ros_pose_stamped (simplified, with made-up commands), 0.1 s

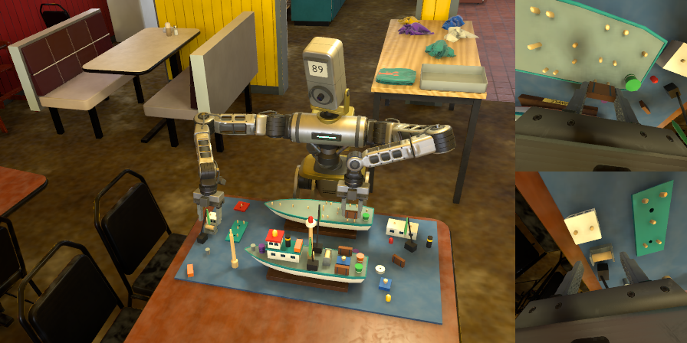R 417 -408 68, 17 -2 -99, 9 100 0, 66. L 346 131 124, 17 0 -99, 0 100 0, 45. Base. Camera 1723 229 1212, -80 -26 -55, -27 96 -6
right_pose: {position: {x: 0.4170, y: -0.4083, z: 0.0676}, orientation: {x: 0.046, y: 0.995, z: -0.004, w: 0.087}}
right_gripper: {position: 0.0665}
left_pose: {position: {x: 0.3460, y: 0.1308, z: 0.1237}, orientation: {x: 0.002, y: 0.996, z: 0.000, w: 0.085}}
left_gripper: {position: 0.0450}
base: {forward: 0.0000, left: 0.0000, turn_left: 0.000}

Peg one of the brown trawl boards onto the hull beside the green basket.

right_pose: {position: {x: 0.4171, y: -0.4082, z: 0.0677}, orientation: {x: 0.046, y: 0.995, z: -0.004, w: 0.087}}
left_pose: {position: {x: 0.3469, y: 0.1310, z: 0.1217}, orientation: {x: 0.002, y: 0.996, z: 0.000, w: 0.085}}
left_gripper: {position: 0.0352}
base: {forward: -0.0001, left: 0.0000, turn_left: 0.000}
